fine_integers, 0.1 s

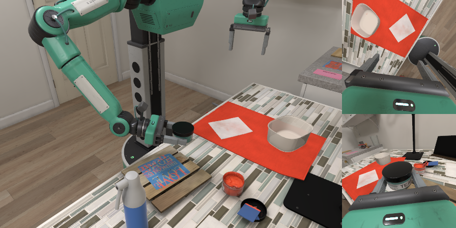R 536 -456 895, 81 57 -14, 57 -82 1, 65. L 535 -94 1094, 0 0 -100, -96 -28 0, 110. Camera 979 -1004 1416, -57 63 -53, 74 67 0
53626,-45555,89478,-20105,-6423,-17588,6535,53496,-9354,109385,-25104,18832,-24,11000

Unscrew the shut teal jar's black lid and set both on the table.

53511,-39172,89546,-19225,-7546,-16813,5538,52690,-9771,107286,-22529,21852,-8,11000
